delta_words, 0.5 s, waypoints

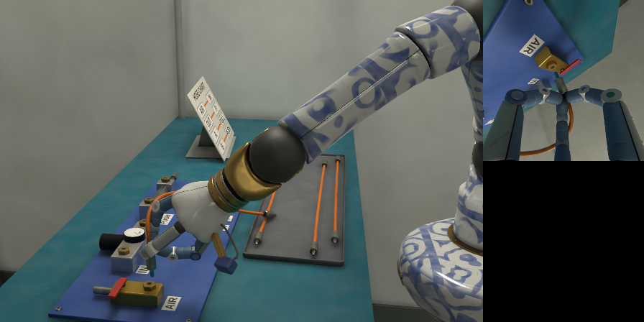R -137 400 730, -73 65 19, -68 -69 -24, 4, tips 0 -11 131, 12 6 133, -6 1 134. Base. Camera 497, 0 34 94, 100 0 0

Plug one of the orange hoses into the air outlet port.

R down 8 near 2 tipaway 6 tipleft 1 close 4t500502499i494498497m507499495 B500500500
